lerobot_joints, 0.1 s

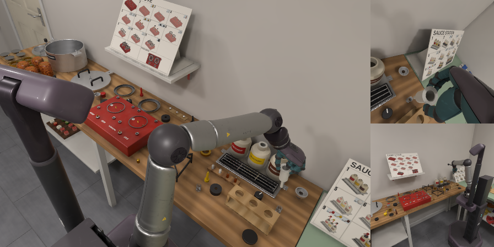R joints -9 16 -28 85 -22 56 55, 550 -192 249, -1 0 -100, 47 -88 0, 28, tips 14 23 124, 25 67 126, 6 66 124, -10 42 56, -22 42 51. Torso joints 615. Base. Camera -149 -268 942, 60 47 -65, 65 -76 5
{"j1.pos": -8.7, "j2.pos": 16.4, "j3.pos": -27.6, "j4.pos": 85.2, "j5.pos": -22.3, "j6.pos": 55.5, "j7.pos": 54.6, "grip.pos": 30, "thumb_x.pos": 13.9, "thumb_y.pos": 22.8, "thumb_z.pos": 124.1, "index_x.pos": 24.6, "index_y.pos": 66.6, "index_z.pos": 125.6, "middle_x.pos": 6.4, "middle_y.pos": 65.8, "middle_z.pos": 124.5, "ring_x.pos": -10.3, "ring_y.pos": 42.0, "ring_z.pos": 55.9, "little_x.pos": -21.9, "little_y.pos": 41.6, "little_z.pos": 51.0, "t1.pos": 615.5, "forward.pos": 0.0, "left.pos": 0.0, "turn_left.pos": 0.0}

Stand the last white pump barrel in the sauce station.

{"j1.pos": -5.2, "j2.pos": 25.3, "j3.pos": -23.6, "j4.pos": 71.8, "j5.pos": -15.9, "j6.pos": 57.1, "j7.pos": 46.7, "grip.pos": 14, "thumb_x.pos": 17.9, "thumb_y.pos": 42.8, "thumb_z.pos": 119.1, "index_x.pos": 22.6, "index_y.pos": 53.6, "index_z.pos": 121.6, "middle_x.pos": 6.4, "middle_y.pos": 59.8, "middle_z.pos": 122.5, "ring_x.pos": -10.1, "ring_y.pos": 43.5, "ring_z.pos": 55.3, "little_x.pos": -21.5, "little_y.pos": 41.6, "little_z.pos": 50.8, "t1.pos": 615.5, "forward.pos": 0.0, "left.pos": 0.0, "turn_left.pos": 0.0}
